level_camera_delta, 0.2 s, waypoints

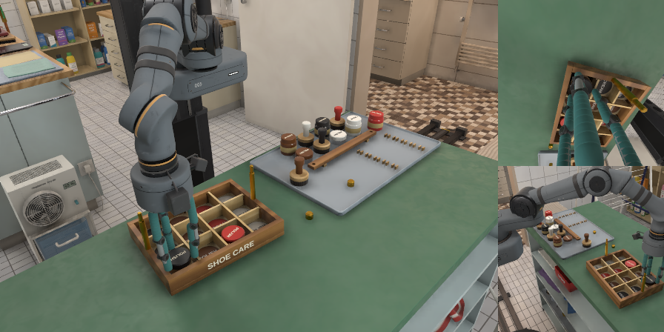R -169 544 566, 0 100 1, -100 0 -8, 49. Base. Camera 602, -3 53 85, 100 5 0

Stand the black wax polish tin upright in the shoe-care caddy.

R499500500500500500518 B500500500
